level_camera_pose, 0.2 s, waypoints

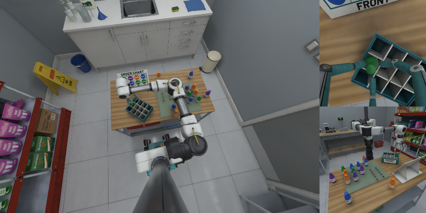R -265 930 411, 1 100 -2, 83 -2 -55, 38, tips 0 -25 199, 22 13 199, -22 13 199. Base. Camera 1854, 0 93 37, 100 0 0
R434733353501600498583498445038t500500500i500500500m500500500 B500500500

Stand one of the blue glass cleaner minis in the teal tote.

R446727352501600498582498443042t500499500i502501500m498501500
